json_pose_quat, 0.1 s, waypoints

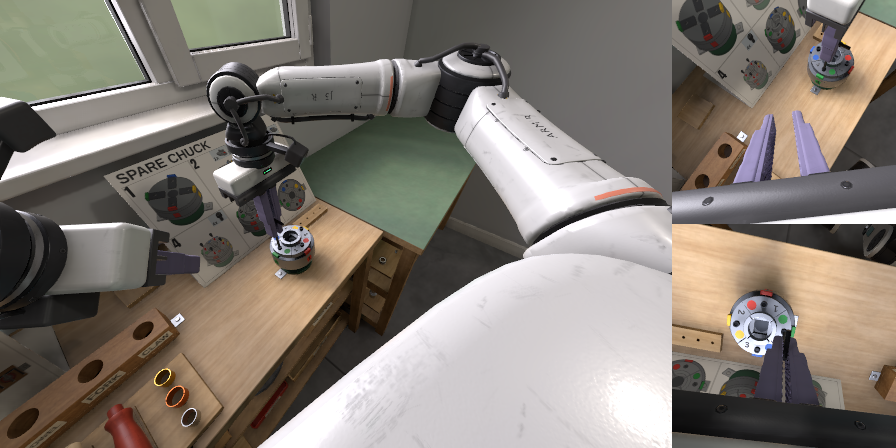R 484 -121 156, 1 1 -100, -36 93 0, 5. L 407 35 242, 47 -27 -84, -50 -87 0, 23. Base. Camera 137 -46 504, 58 -39 -71, -56 -83 0
{"right": {"position": [0.484, -0.121, 0.156], "rotation": [0.006, -0.184, 0.983, 0.003], "gripper": 0.005}, "left": {"position": [0.407, 0.035, 0.242], "rotation": [0.073, 0.926, -0.248, 0.276], "gripper": 0.023}, "base": [0.000, 0.000, 0.000]}

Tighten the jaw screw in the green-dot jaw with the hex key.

{"right": {"position": [0.483, -0.121, 0.149], "rotation": [0.006, -0.167, 0.986, 0.002], "gripper": 0.000}, "left": {"rotation": [0.074, 0.927, -0.243, 0.274]}}
